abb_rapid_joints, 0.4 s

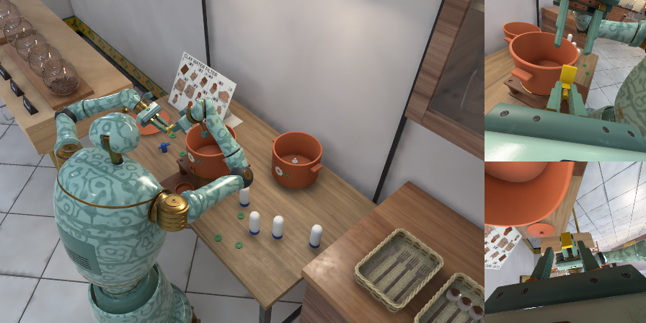R joints 93 19 -43 106 -122 109 137, 498 20 329, 1 70 -71, -100 0 -1, 46. L joints 95 59 -68 115 -65 60 -62, 497 92 281, -1 -91 -42, -100 1 0, 15. Torso joints 159. Base. Camera -446 -879 1429, 59 37 -72, 52 -85 -1
T_ROB_R: MoveAbsJ [93.1,19.2,-42.6,105.9,-122.1,109.3,136.5], vmax, fine, tool0;
T_ROB_R: g_MoveTo 46.2;
T_ROB_L: MoveAbsJ [95.0,58.5,-67.5,115.1,-65.3,60.1,-62.2], vmax, fine, tool0;
T_ROB_L: g_MoveTo 14.8;
Set_torso [159.0];
Set_base [0.0,0.0,0.0];

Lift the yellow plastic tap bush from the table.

T_ROB_R: MoveAbsJ [89.4,16.9,-44.5,106.8,-125.1,105.5,138.7], vmax, fine, tool0;
T_ROB_L: g_MoveTo 0.0;
Set_base [0.2,0.0,0.0];
